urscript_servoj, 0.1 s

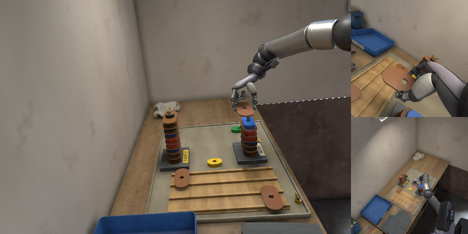R joints 138 8 -67 89 83 -75 -67, 463 -437 250, 11 39 -91, 97 -26 0, 32, tips 13 9 105, 13 69 106, 5 38 54, -8 36 48. Torso joints 736. Base. Camera 838 439 622, -15 -91 -38, -97 20 -11
servoj([2.4060, 0.1313, -1.1631, 1.5519, 1.4526, -1.3152, -1.1745])
rq_move(154)
set_thumb([0.013, 0.009, 0.105])
set_index([0.013, 0.069, 0.106])
set_middle([0.005, 0.038, 0.054])
set_ring([-0.008, 0.036, 0.048])
set_torso([0.736])
set_base([0.000, 0.000, 0.0000])

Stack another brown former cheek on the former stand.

servoj([2.4307, 0.3043, -1.2493, 1.3702, 1.3715, -1.4035, -1.1632])
rq_move(202)
set_thumb([0.013, 0.016, 0.105])
set_index([0.013, 0.062, 0.105])
